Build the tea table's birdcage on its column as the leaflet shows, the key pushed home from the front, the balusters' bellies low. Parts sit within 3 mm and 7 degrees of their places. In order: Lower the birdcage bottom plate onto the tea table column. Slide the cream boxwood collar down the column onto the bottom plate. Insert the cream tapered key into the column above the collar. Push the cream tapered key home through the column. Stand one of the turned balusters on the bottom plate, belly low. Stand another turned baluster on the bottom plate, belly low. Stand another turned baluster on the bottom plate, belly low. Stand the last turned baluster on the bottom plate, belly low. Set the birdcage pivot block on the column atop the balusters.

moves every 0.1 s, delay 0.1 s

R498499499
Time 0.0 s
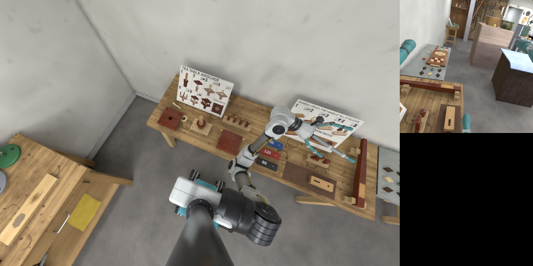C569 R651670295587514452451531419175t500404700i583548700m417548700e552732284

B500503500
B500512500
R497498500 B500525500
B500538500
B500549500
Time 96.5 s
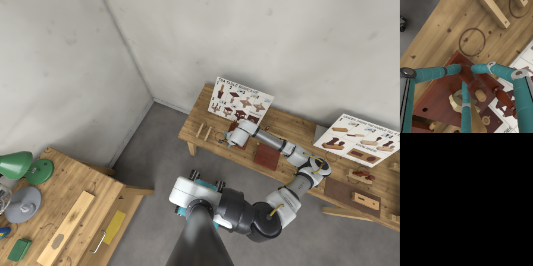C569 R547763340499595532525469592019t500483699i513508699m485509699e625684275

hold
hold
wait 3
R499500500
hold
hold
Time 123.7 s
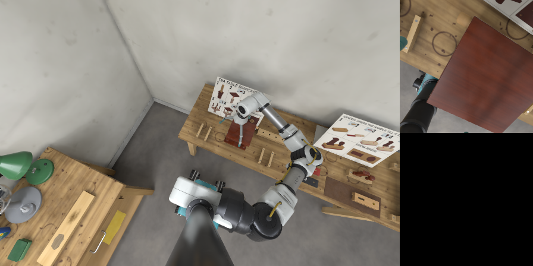C569 R556747352499600500591501459175t500394693i607562682m393562682e617680287

R498449490509500499500i497498501m503498501
R497440479513500499500i496498502m504498502
R496438469516500498500i496498502m504497502
R496442459517500498500i496498503m504498503
R496450454517500498500i496498503m504498503
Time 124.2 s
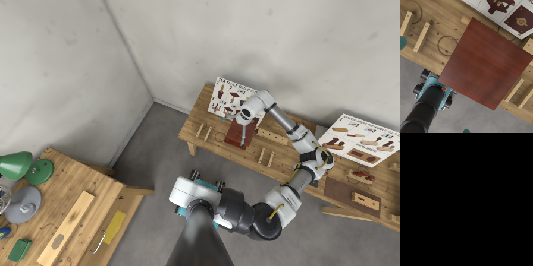C569 R556728347500599514591505460175t500394693i602559685m398559685e623673283

R496466455513500498500i496497504m504498504
R496482461510500499500i496498504m504498504
R496500473i496498504m504497504
R497511484i496498503m504497503
R497513492i496497503m504497503
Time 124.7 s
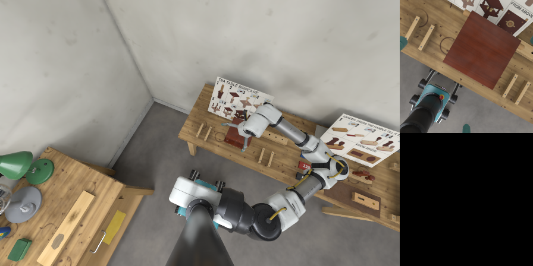C569 R555718334502595530592510461175t500394693i596556690m404556690e630668274

Ri497498503m504498503
hold
hold
hold
hold
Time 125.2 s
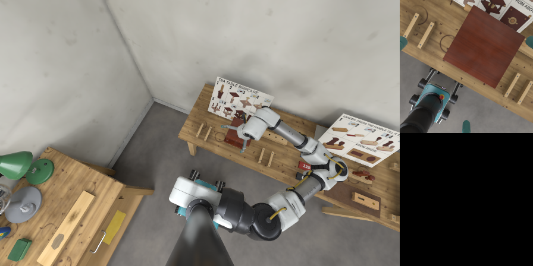C569 R555721332502595530592510461175t500394693i593553694m408553694e630670272

hold
R498499499
hold
hold
hold
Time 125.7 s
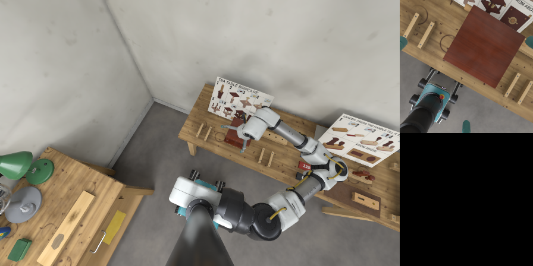C569 R555721332502595530592510461175t500394693i593553694m408553694e630670272

done
